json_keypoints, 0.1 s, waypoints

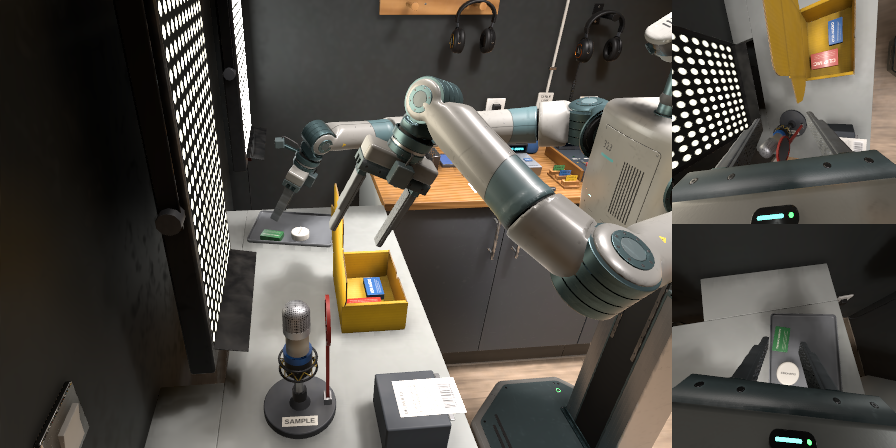R 891 -304 98, 43 -14 -89, -32 -95 0, 56. L 738 172 312, 42 -5 -90, -91 -1 -42, 81. Base. Camera 853 892 754, -9 -86 -51, -100 10 1
{"right": {"points": [839.6, -286.9, 204.8, 903.6, -267.9, 98.1, 879.2, -340.3, 97.9]}, "left": {"points": [687.5, 177.3, 420.9, 692.3, 171.1, 290.8, 784.3, 172.2, 333.8]}, "base": [0.0, 0.0, 0.000]}

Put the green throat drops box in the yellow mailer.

{"right": {"points": [856.1, -286.9, 202.5, 921.6, -268.8, 96.4, 896.6, -341.0, 96.2]}, "left": {"points": [687.1, 177.6, 421.2, 691.8, 171.1, 291.2, 783.8, 172.3, 334.0]}, "base": [-0.1, 0.8, 0.000]}
